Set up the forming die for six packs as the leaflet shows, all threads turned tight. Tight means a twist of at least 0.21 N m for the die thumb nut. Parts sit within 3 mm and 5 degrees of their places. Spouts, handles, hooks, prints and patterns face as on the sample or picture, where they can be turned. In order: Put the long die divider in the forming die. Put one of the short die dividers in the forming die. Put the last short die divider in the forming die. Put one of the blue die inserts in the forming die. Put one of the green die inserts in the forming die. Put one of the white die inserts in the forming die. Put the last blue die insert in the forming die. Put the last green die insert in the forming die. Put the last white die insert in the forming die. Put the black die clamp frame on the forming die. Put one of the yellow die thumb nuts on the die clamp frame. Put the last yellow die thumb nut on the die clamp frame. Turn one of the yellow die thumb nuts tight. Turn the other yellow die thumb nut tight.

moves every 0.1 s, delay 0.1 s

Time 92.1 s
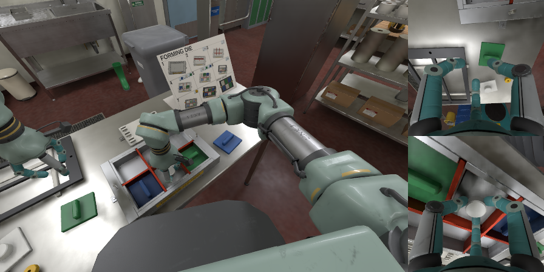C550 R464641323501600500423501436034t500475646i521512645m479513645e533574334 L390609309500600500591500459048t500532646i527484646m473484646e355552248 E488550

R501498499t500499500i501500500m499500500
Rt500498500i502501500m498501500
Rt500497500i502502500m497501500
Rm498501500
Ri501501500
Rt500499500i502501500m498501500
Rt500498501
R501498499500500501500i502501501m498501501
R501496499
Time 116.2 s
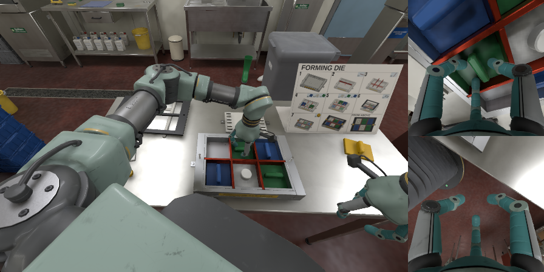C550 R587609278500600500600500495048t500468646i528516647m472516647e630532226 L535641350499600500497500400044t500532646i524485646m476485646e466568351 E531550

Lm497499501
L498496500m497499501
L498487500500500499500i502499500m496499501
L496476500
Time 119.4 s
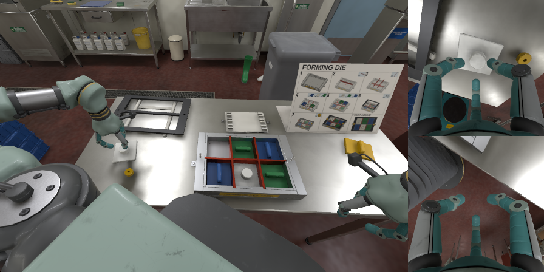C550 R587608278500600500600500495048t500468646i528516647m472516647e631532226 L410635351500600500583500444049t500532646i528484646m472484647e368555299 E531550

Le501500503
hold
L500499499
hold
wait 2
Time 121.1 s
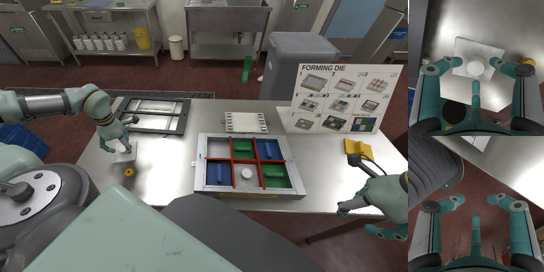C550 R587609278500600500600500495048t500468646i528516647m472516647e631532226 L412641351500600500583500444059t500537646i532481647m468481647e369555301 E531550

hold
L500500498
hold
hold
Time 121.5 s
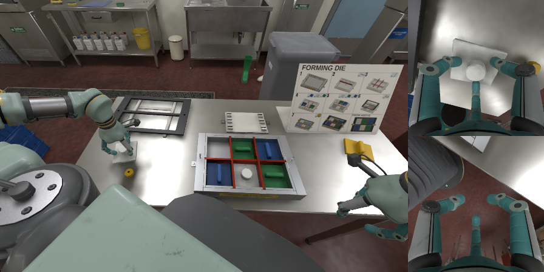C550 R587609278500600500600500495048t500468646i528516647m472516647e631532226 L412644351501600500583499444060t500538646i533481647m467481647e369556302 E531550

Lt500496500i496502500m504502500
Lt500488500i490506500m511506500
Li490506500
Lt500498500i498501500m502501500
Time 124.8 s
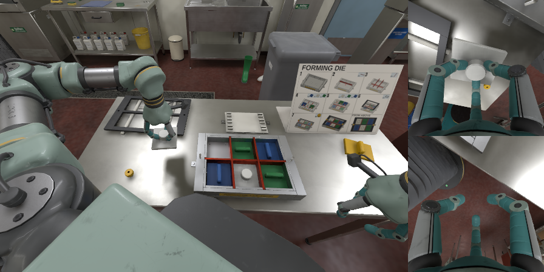C550 R587609278500600500600500495048t500468646i528516647m472516647e631532226 L461620350500600500575500434034t500525645i522487645m479488646e393557332 E531550

L568499497500505499500
L568499498500505499500
L567501497500505500500
L566506497500505500500
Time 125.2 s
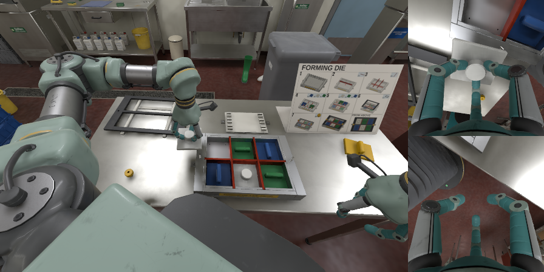C550 R587609278500600500600500495048t500468646i528516647m472516647e631532226 L485620349500600500571500430034t500525645i522487645m479488646e414559345 E531550

L562513497501504499500
L548520498501503499500
L531523498
L514520499
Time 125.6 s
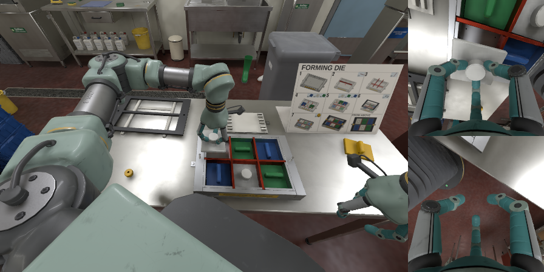C550 R587609278500600500600500495048t500468646i528516647m472516647e630532226 L506624349500600500567500426034t500525645i522487645m479488646e436562352 E531550

L504513499
Lm521511489
L499502499
hold
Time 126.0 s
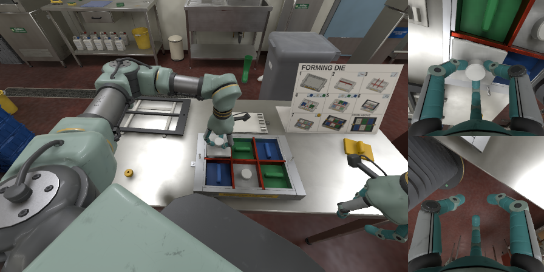C550 R587609278500600500600500495048t500468646i528516647m472516647e631532225 L510630349500600501567500426034t500525645i522487645m479488646e440566352 E531550

hold
hold
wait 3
L498498499
L498498500
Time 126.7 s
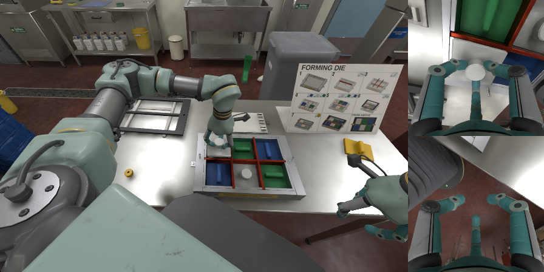C550 R587609278500600500600500495048t500468646i528516647m472516647e631532225 L510631349501600501567500426034t500524645i522487645m479488646e440566352 E531550

hold
L499498499500501500500
L499498499
hold
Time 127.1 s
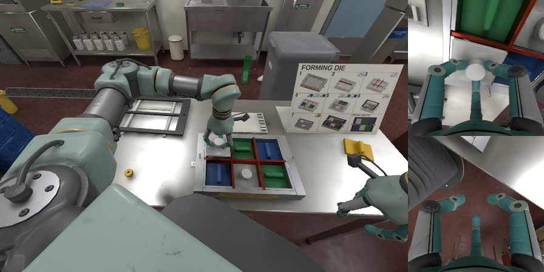C550 R587609278500600500600500495048t500468646i528516647m472516647e631532225 L510631349501600501567500426034t500524645i522487645m479488646e439566352 E531550

hold
L498499499
L498500498499500500500
L498503498
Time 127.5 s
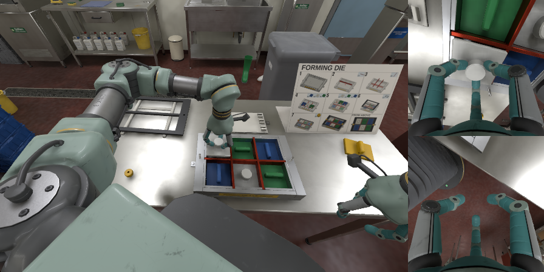C550 R587609278500600500600500495048t500468646i528516647m472516647e631532225 L509631349501600501567500425034t500524645i522487645m479488646e439566352 E531550

L499506498
L499512499
L499516499
L499520499
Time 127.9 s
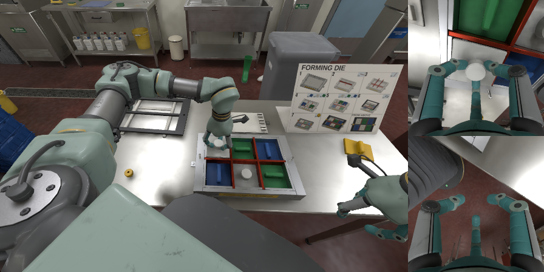C550 R587609278500600500600500495048t500468646i528516647m472516647e631532226 L509634349501600500566499425034t500525646i522488646m479488645e439567352 E531550

L499519499
L499514499
L499507499
hold
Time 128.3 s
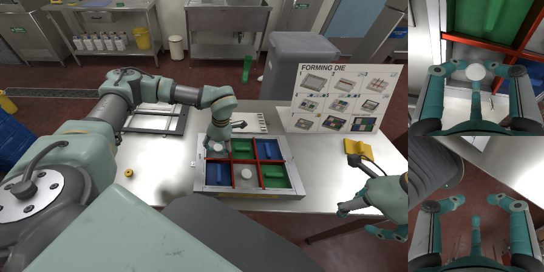C550 R587609278500600500600500495048t500468646i528516647m472516647e631532225 L509640349500600500566499425034t500525646i522488646m479488645e439571351 E531550

L498502499
hold
hold
hold
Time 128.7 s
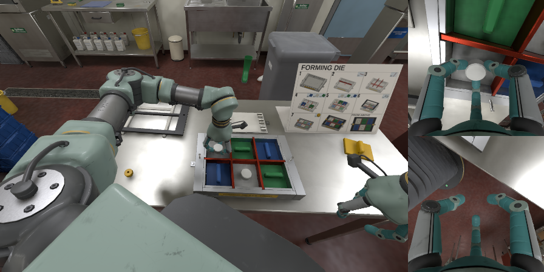C550 R587609278500600500600500495048t500468646i528516647m472516647e630532226 L509640349500600500567500425034t500525646i522488646m479488645e440571351 E531550

Lt500491497i489507496m511505496
L497500499t500499500i499500500m501500500
Lt500502500i501499500m499499500
Lt500503500i502499500m498499500
Lt500503499i502499499m497498499
hold
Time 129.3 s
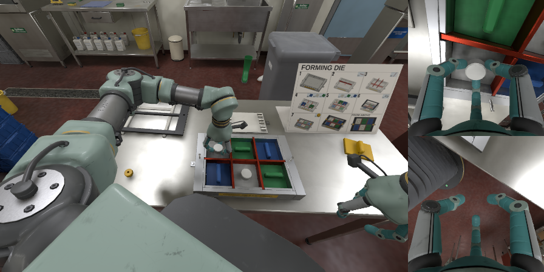C550 R587609278500600500600500495048t500468646i528516647m472516647e630532226 L509640349500600500566500425037t500528646i524487646m479488646e439571351 E531550

Lt500501500m496497500
Lm495496501
L498499499m494496501
Lm493495501
L497492499500500500500
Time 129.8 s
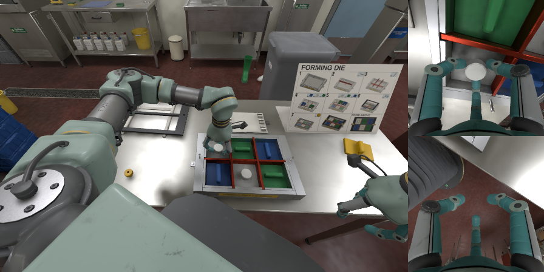C550 R587609278500600500600500495048t500468646i528516647m472516647e630532226 L509641349500600500566500425040t500529646i526486645m479488645e439571351 E531550

L497482499m493495502
L493474502500496500500m493495502
L486472508500490500500i500499501m498499501
L476478516500481500500t500501500i501499501m501500500
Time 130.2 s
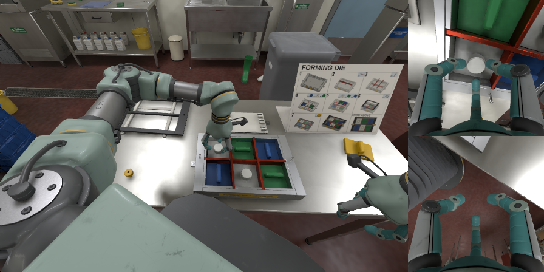C550 R587609278500600500600500495048t500468646i528516647m472516647e631532225 L509635349500600500568500427045t500529646i526486645m472484647e439569351 E531550

L467488523500473500500
L460495528500468500500t500502501
L457499530500466500500i501499500
L456499531500465500500
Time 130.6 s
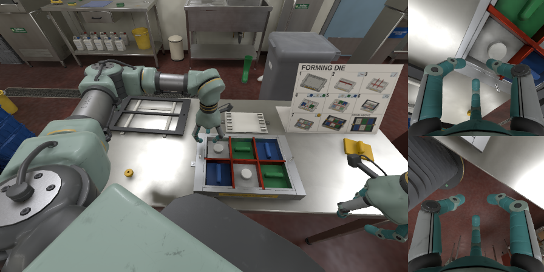C550 R587609278500600500600500495048t500468646i528516647m472516647e631532226 L497631358500600500588500452046t500531646i526485646m473484646e429566350 E531550

L456499530500465500500
L457499530501465500500
L457499530501465501500
L457499530501465501500
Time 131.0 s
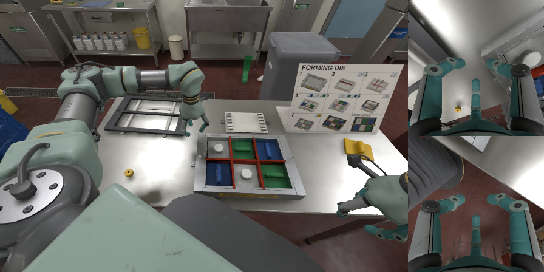C550 R587609278500600500600500495048t500468646i528516647m472516647e631532225 L482631368500600500600500492047t500532647i527484646m473484646e417566346 E531550

L457499530500465500500
L457498530500466500500
L457498530500466500500
L457499529500465500500
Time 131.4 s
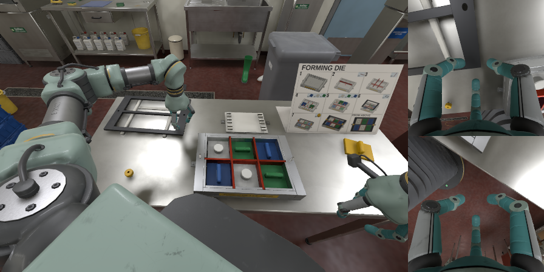C550 R587609278500600500600500495048t500468646i528516647m472516647e631532226 L467631379500600500594500534047t500532647i527484646m473484646e409566342 E531550

L457499529501465500500
L457499529501465500500
L457498530501466501500
L457499530500465501500
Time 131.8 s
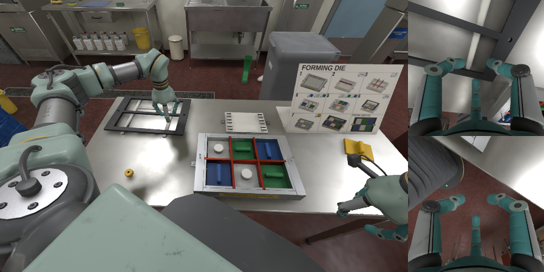C550 R587609278500600500600500495048t500468646i528516647m472516647e631532226 L452631390501600500572500570047t500532647i527484646m473484646e404566339 E531550

L458498530500465501500
L458498529500465500500
L458498529501466500500
L462502525501470500500
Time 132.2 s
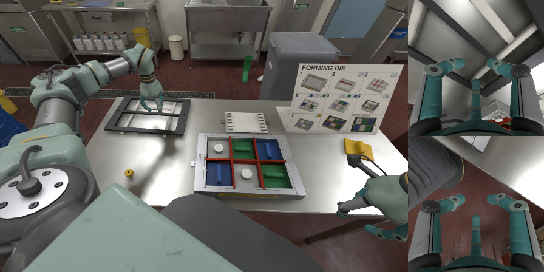C550 R587609278500600500600500495048t500468646i528516647m472516647e631532225 L437631401500600499537501593047t500532647i527484646m473484646e404566339 E531550

L471508519501476501500
L482511511501485501500
L492510505
L498506501
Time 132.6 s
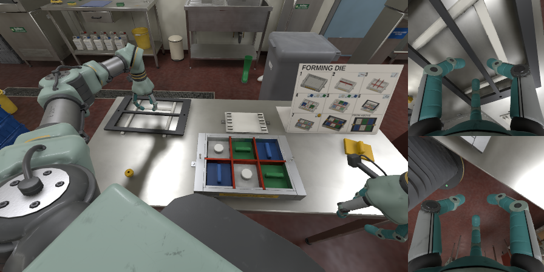C550 R587609278500600500600500495048t500468646i528516647m472516647e631532225 L428634408500600500510500599047t500532647i527484646m473484646e407567340 E531550

L500503499500500500500
hold
hold
hold
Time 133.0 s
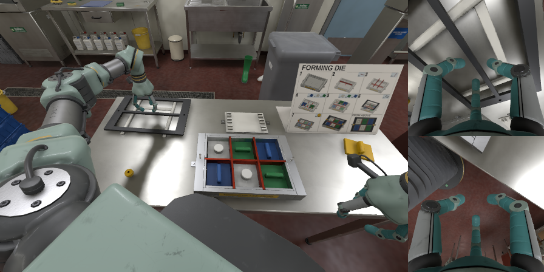C550 R587609278500600500600500495048t500468646i528516647m472516647e631532225 L427636408500600500510500600047t500532647i527484646m473484646e407568341 E531550

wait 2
L502498498
hold
L502498498
hold
L501498498
hold
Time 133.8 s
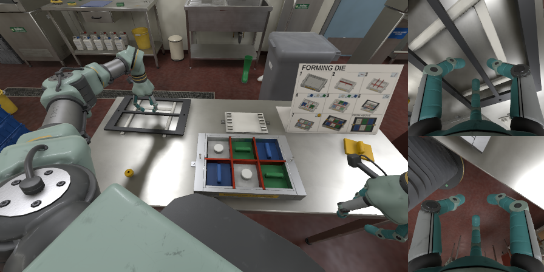C550 R587609278500600500600500495048t500468646i528516647m472516647e631532225 L428636408500600500510500600047t500532647i527484646m473484646e408568341 E531550

hold
L501507497t500506500i506497500m494497500
L501516497
L501522497
L500520498
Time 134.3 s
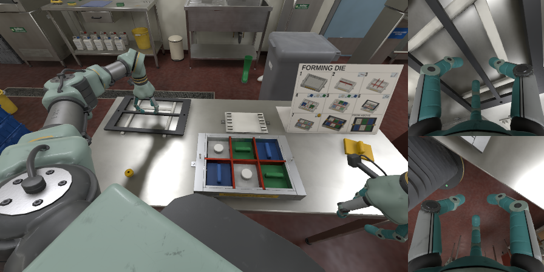C550 R587609278500600500600500495048t500468646i528516647m472516647e631532226 L428640408500600500510500600057t500537647i532482646m468482647e408569341 E531550

L500513498
hold
hold
L500498498501500500500
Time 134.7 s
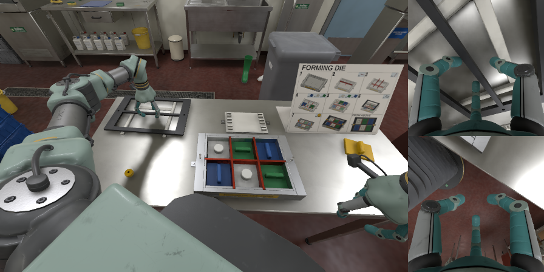C550 R587609278500600500600500495048t500468646i528516647m472516647e631532225 L428644408500600500510500600060t500538647i533481646m467481647e409572341 E531550

hold
hold
Lt500490500i491505500m508505500
Lt500492503i494503502m507504502
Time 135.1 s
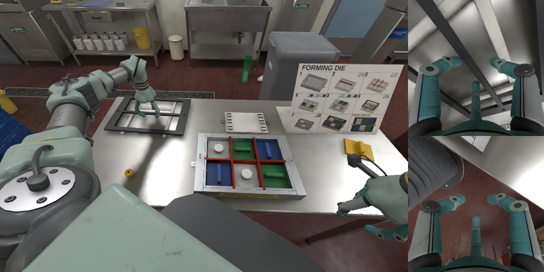C550 R587609278500600500600500495048t500468646i528516647m472516647e631532225 L428644408500600500510500600060t500537647i533481646m467481647e408572341 E531550

Lt500492503i493504502m507504502
Lt500490501i492504500m508505500
Lt500486499i491505499m510506499
Lt500485497i490506498m510506498
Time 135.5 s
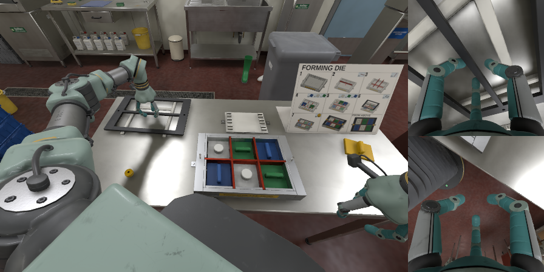C550 R587609278500600500600500495048t500468646i528516647m472516647e631532225 L428644408500600500510500600038t500525649i524486648m476486648e408572341 E531550

Lt500485496i491506498m510506497
Lt500487496i491506498m511507496
L501498499t500484495i492507498m510508496
Lt500483494i492509497m509509496
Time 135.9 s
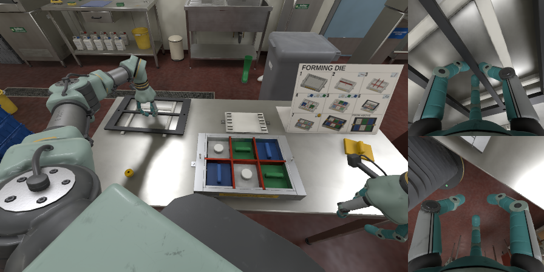C550 R587609278500600500600500495048t500468646i528516647m472516647e631532225 L428644408500600500510500600020t500514648i516488647m485489647e408572340 E531550

Lt500482492i493511496m507511496
Lt500479489i494513495m505513495
Lt500477487i496514495m503515495
L500498498
L500493498
L500486498
L500477498
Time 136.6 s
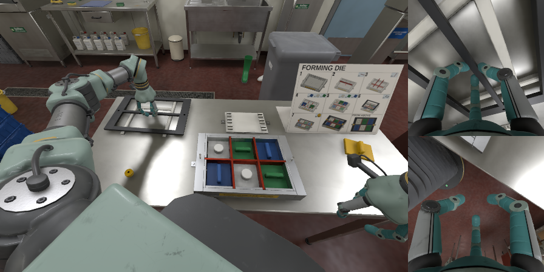C550 R587609278500600500600500495048t500468646i528516647m472516647e631532225 L428644408500600500510500600019t500512648i516488648m485488647e409572340 E531550

L501468498
L501459498
L501455498
L500456498
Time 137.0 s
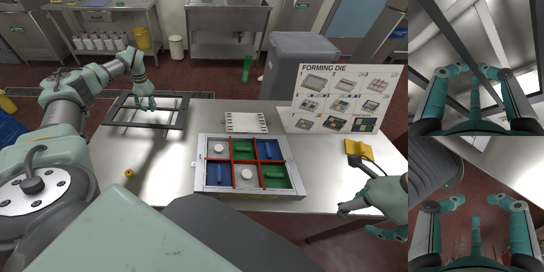C550 R587609277500600500600500495048t500468646i528516647m472516647e631532225 L428634408500600500510500600019t500512648i516488648m485488647e407568340 E531550

L501463498
L501475498
hold
hold
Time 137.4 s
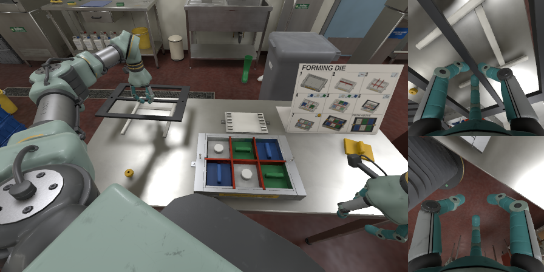C550 R587609278500600500600500495048t500468646i528516647m472516647e631532225 L428623408500600500510500600019t500512648i516488648m485488647e405563340 E531550

hold
L512497490
L526496481
L542496470500499500500
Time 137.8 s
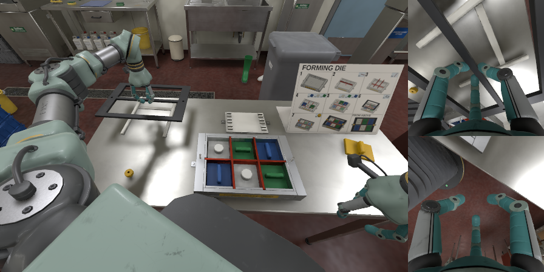C550 R587609278500600500600500495048t500468646i528516647m472516647e631532225 L430623406500600500510500600019t500512648i516488648m485488647e405562340 E531550

L550496464
L555497460500499500500
L556497459
L556497459
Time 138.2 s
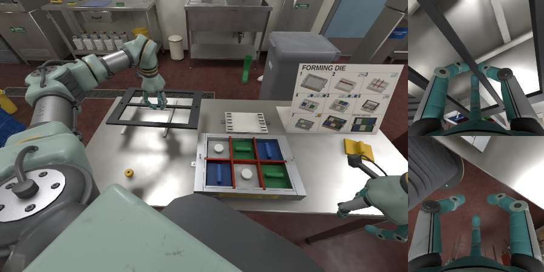C550 R587609278500600500600500495048t500468646i528516647m472516647e631532225 L447623395500600501509499600019t500512648i516488648m484488647e403563339 E531550

L556497460501499500500
L556497460
L556496460
L556496460
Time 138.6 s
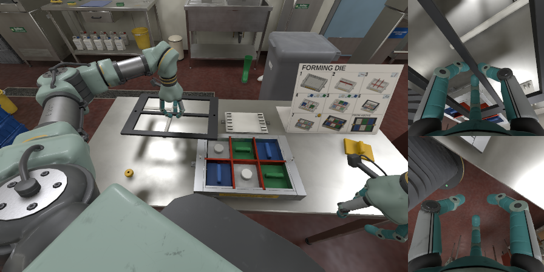C550 R587609278500600500600500495048t500468646i528516647m472516647e631532225 L466623381499600502508498600019t500512648i516488648m484488647e407565341 E531550

L556497459
L556497460500499500500
L556497460
L556497460
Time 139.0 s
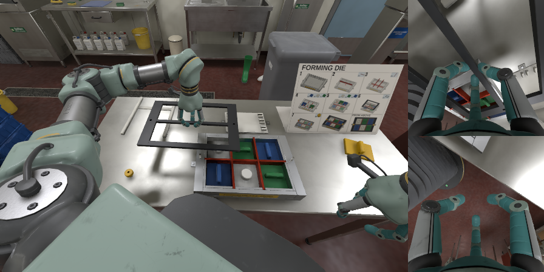C550 R587609278500600500600500495048t500468646i528516647m472516647e631532225 L486623368499600502507498600019t500512648i516488648m484488647e417568345 E531550

L556497460
L556497460500499499500
L556497460
L555497460e558510505
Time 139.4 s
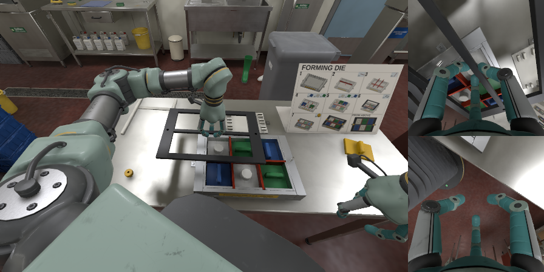C550 R587609278500600500600500495048t500468646i528516647m472516647e631532225 L505623355499600502506498600019t500512648i516488648m484488647e433571350 E531550

L555497460501499500500e561509502
L555497460
L553498461e560500497
L543503468e549500495
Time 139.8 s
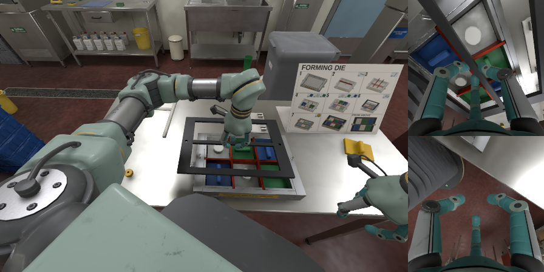C550 R587609278500600500600500495048t500468646i528516647m472516647e630532225 L524623341499600503505498600019t500512648i516488648m484488647e454574351 E531550

L529508477
L514510488
L505508495
L499504499
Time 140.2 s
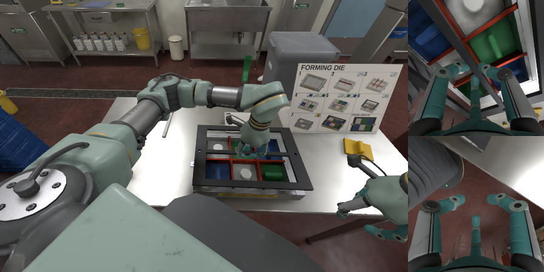C550 R587609278500600500600500495048t500468646i528516647m472516647e630532226 L534627334499600503505497600019t500512648i516488648m484488647e467575350 E531550

L498501500
hold
L499498499
hold
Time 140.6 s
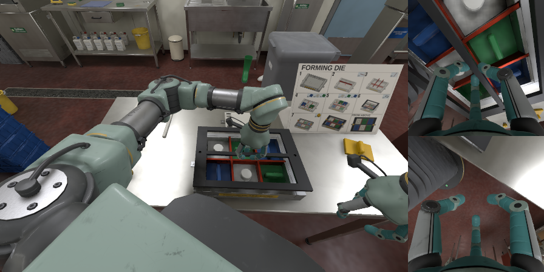C550 R587609278500600500600500495048t500468646i528516647m472516647e630532225 L535628334499600502505498600019t500512648i516488648m484488647e467577349 E531550

hold
hold
hold
hold
L498497500
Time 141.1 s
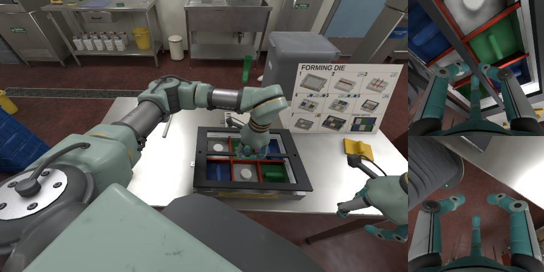C550 R587609278500600500600500495048t500468646i528516647m472516647e630532225 L535628334499600502505498600019t500512648i516488648m484488647e467577349 E531550

L497497500
hold
hold
hold
